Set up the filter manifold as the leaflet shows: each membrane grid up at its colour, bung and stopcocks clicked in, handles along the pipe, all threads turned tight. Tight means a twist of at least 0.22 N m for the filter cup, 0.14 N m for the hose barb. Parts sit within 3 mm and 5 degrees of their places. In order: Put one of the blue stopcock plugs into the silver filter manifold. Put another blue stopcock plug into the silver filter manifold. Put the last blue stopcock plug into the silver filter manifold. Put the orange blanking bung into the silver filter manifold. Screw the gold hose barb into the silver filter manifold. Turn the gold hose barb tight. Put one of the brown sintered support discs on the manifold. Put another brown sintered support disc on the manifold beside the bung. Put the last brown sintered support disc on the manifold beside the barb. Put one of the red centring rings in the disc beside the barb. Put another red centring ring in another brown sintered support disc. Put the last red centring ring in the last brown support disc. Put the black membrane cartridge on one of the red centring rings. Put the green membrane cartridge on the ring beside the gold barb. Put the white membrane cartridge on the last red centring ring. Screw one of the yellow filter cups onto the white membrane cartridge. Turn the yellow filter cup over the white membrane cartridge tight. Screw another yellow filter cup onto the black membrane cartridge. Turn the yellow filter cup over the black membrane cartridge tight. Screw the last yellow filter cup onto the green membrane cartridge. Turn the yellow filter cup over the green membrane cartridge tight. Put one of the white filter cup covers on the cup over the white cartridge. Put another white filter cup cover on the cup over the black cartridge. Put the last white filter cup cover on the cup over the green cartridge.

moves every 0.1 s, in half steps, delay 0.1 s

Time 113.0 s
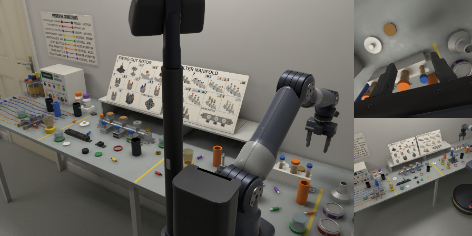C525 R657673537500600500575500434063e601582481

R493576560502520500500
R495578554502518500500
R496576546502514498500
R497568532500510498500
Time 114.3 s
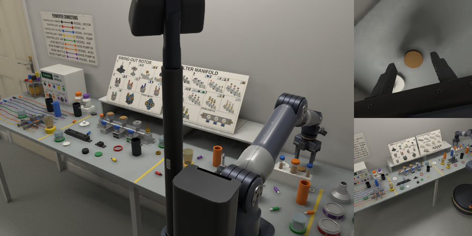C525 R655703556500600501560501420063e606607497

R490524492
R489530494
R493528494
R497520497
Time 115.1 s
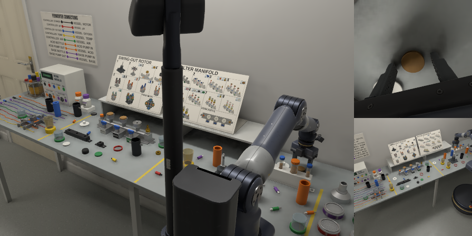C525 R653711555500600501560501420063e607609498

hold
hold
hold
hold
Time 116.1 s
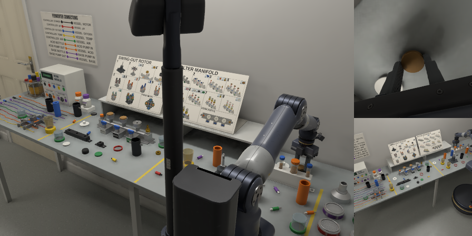C525 R653707555500600501560500420039e606607498

R496404499
R494398499
R491394496
R485394495500498500500
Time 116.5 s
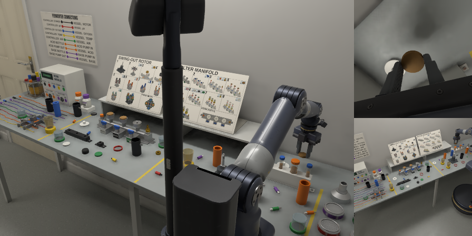C525 R653688555500600501560501420039e603597494

R471400492500496500500
R457410489500496500500
R440444483500494500500
R430482481500492500500
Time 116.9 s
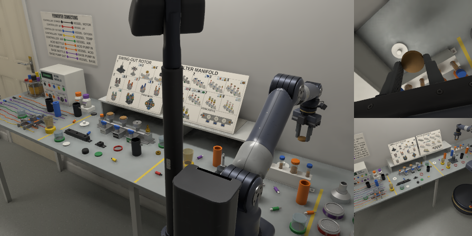C525 R647666554500600501562501422039e596584489

R444502486500494500500
R467508491
R487506495500498502500
hold
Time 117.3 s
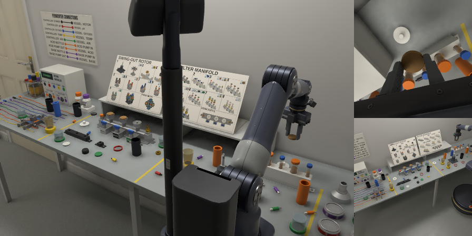C525 R635665551501600501565500424039e589577485

hold
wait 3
R501498496
hold
hold
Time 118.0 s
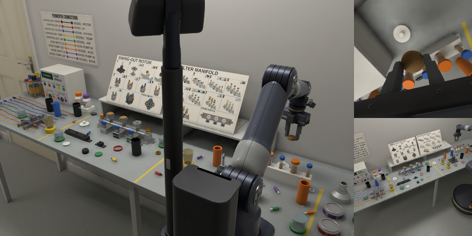C525 R635666551500600501566501425039e589577485

hold
B500501500
B499506500
B497513500
R496498499 B495521500
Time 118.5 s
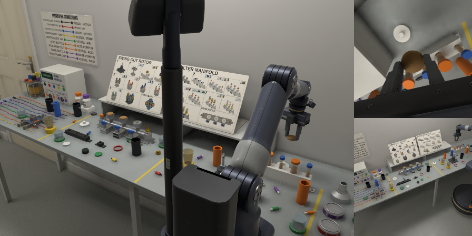C525 R634666551500600501566501425039e588577486

B493527500
B491534500
B490540501
B489545501
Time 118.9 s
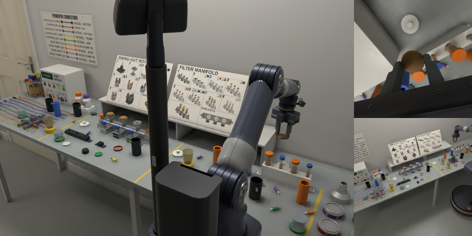C525 R623666555500600501566501425039e577577489

B488551500
B487555500
B486559501
B485562501
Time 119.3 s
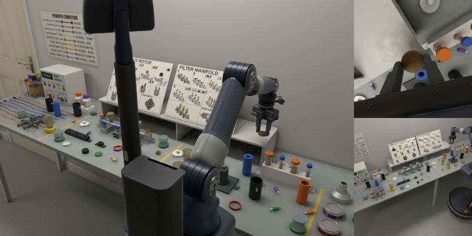C525 R601666562500600501566501425039e555577497

B484565500
B484568500
B483569501
B483568501
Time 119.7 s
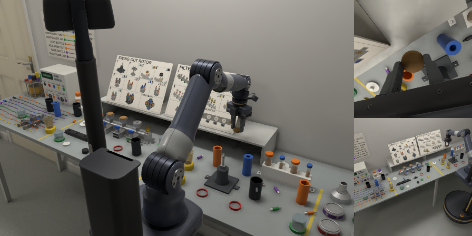C525 R573666572500600501566501425039e527577506

B483569501
B484568501
B484566501
B485564500
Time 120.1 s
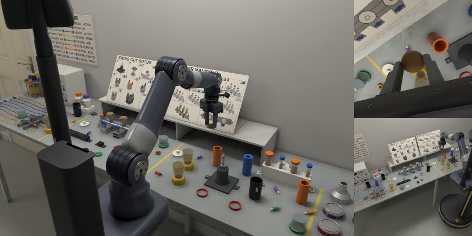C525 R542666582500600501566501425039e498577516

B485561500
B486557501
B487553501
B489547500
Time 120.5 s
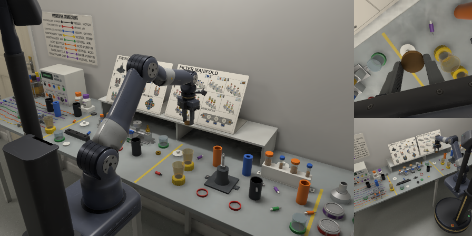C525 R516666591500600501566501425039e471577525

B490543500
B491537500
B492531500
B494524500
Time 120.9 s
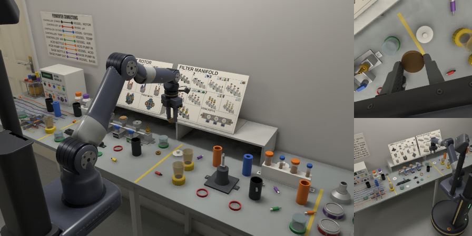C525 R497666598500600501567501425039e452577531

B496518500
B498511501
hold
hold
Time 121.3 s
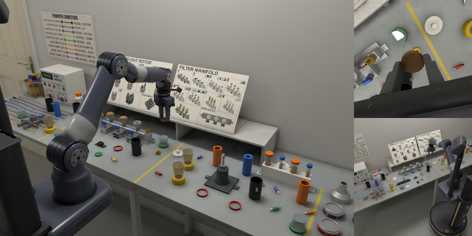C525 R489666600500600501567501425039e444577534

hold
hold
R498498500
R490498506500498500500
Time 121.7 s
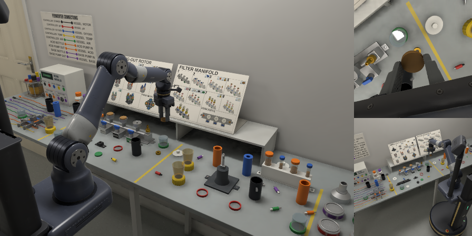C525 R489666600500600501567501425039e444577534

R479498514500496500500
R461500530500492500500
R445500545500490500500
R431502557500488500500
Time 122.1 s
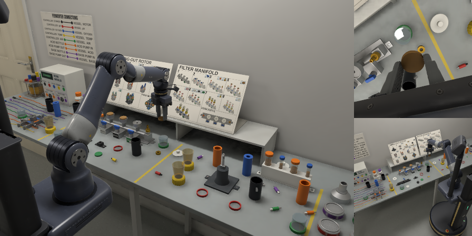C525 R484666604500600501569501428039e442578536

R423502561502486500500
R421508565502486500500
R423510565500486500500
R425518564500486500500
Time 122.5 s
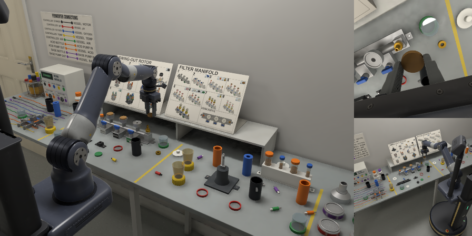C525 R468667618500600501576501435039e435582544

R428524558502486500500
R436536552502488500500
R450542540502490500500
R473538523
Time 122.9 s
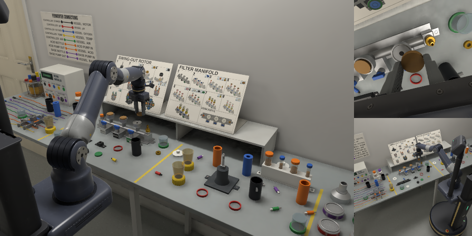C525 R452673632500600500582500443039e429591554

R488526508
R498512500
hold
R501498496
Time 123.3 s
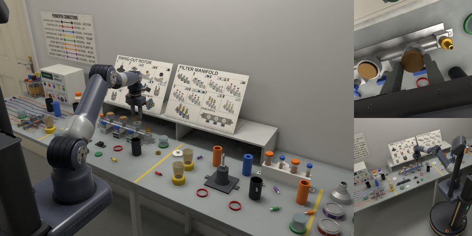C525 R448680636500600501583501445039e428595557

hold
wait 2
R499508496
R497518493
R497522493
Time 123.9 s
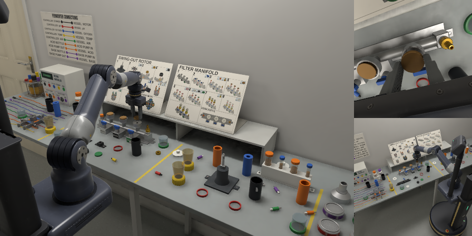C525 R448680635500600501583501445039e428595557

R499520494
R499518496
R501514496
R501506496500498500500
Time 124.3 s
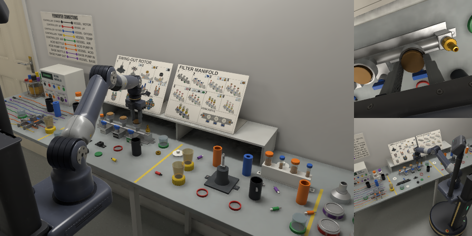C525 R448685635500600501583501445039e428596557

hold
hold
hold
R500498498500500500515
hold
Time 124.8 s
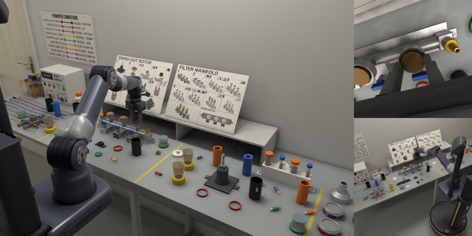C525 R448686635500600501584501446039e428596558

hold
hold
hold
hold
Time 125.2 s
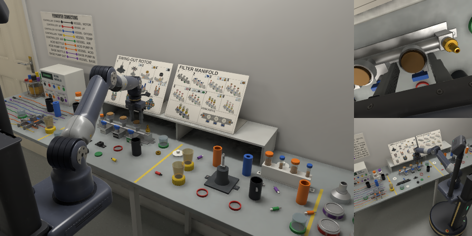C525 R448686635500600501584501446054e428596558

R501486496
R506474493
R522466472
R542468446500500500519
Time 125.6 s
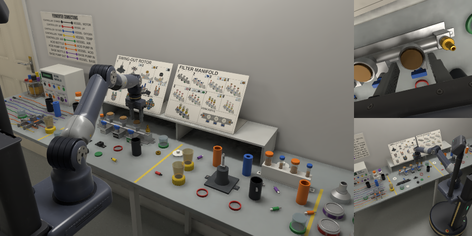C525 R448683634500600501584501446054e428595557

R557474426
R562484419
R567488416
R567492416
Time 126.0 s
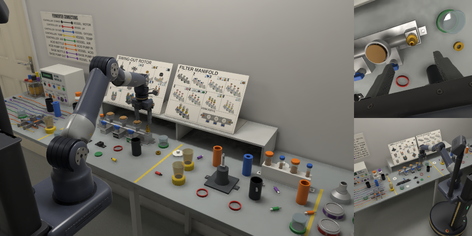C525 R461678618500600501584501446073e432584547

R568494414
R568494414
R565496416
R565498416
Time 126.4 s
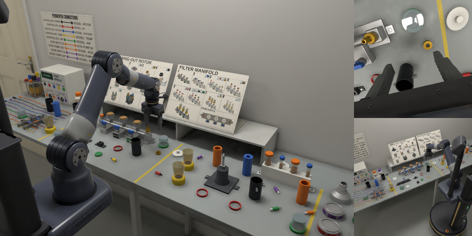C525 R476677600500600501584501446073e439576537

R567498416
R567498416
R565498418
R565498416
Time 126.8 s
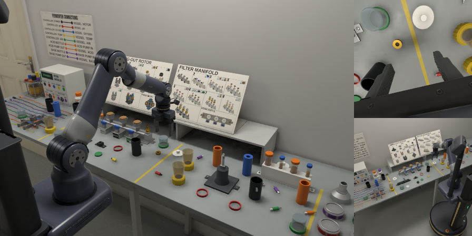C525 R491677581500600501584501446073e445572527

R565498416
R567498416
R567498418
R567500418500498500500
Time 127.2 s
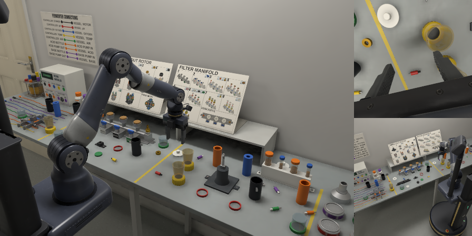C525 R506677563500600501584501446073e451570518

R565500418
R567498418498500500500
R565498418
R567500416
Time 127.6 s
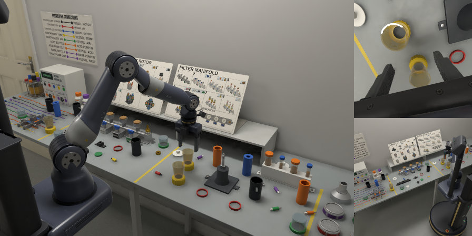C525 R521677545500600501584501446073e458571511

R565500418
R565500418
R564502420
R566506420
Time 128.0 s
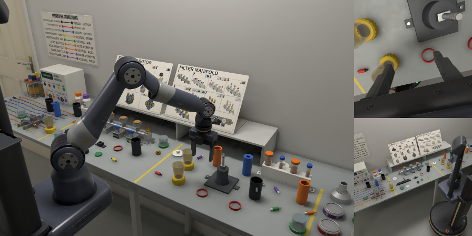C525 R535677526500600501584501446073e465574503

R567512418
R565514418
R562522421
R561530425
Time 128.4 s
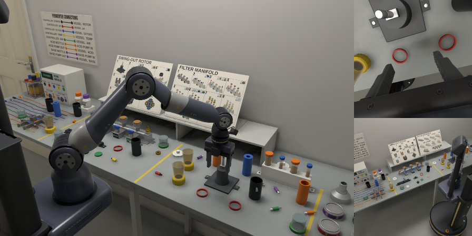C525 R550680508500600501584501446073e475581495

R559544427
R553556434
R539568451
R525570469
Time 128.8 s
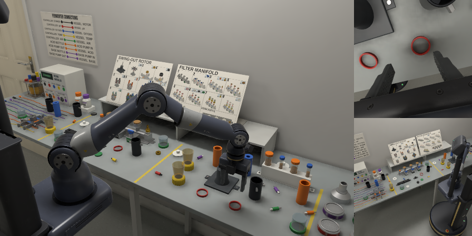C525 R562691492500600501584501446073e485594488

R512556484500498498500
R503536495
R498514500
R498502500
